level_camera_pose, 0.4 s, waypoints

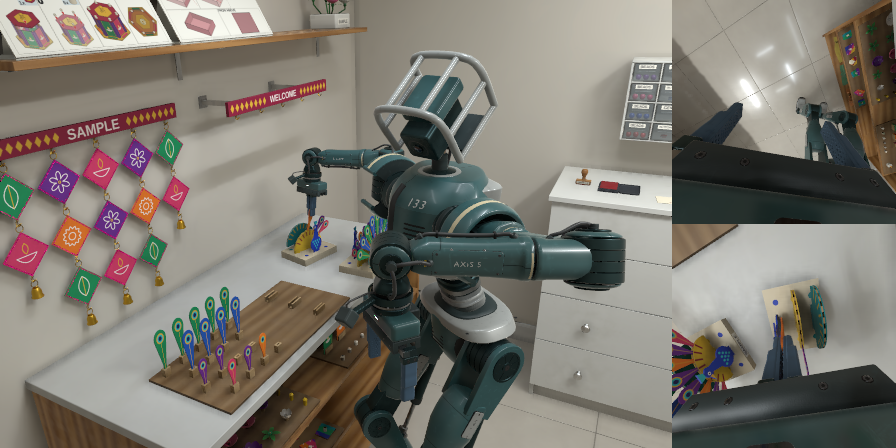R -114 693 1852, -7 99 -8, -76 0 65, 1. L 71 552 725, 0 100 0, -36 0 93, 110. Base. Camera 1632, -1 37 93, 100 3 0
R471673713493599492424500565001 L518638431500600500464500593110 B500500500

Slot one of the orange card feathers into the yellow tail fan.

R477675729490599488426501567000
